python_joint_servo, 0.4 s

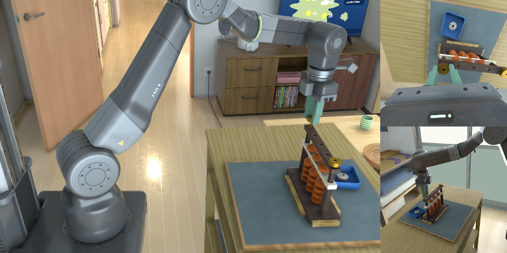R joints -29 46 56 0 78 -167, 634 239 1023, 0 0 -100, 26 -96 0, 27. Torso joints 458. Base. Camera 285 -685 1534, 1 86 -51, 100 -1 0
arm.servo_j([-0.500, 0.806, 0.978, -0.001, 1.360, -2.909])
arm.gripper.move(0.027)
torso.move(0.458)
base.move(0.000, 0.000, 0.000)

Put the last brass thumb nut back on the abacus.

arm.servo_j([-0.500, 0.812, 0.990, -0.001, 1.342, -2.908])
arm.gripper.move(0.021)
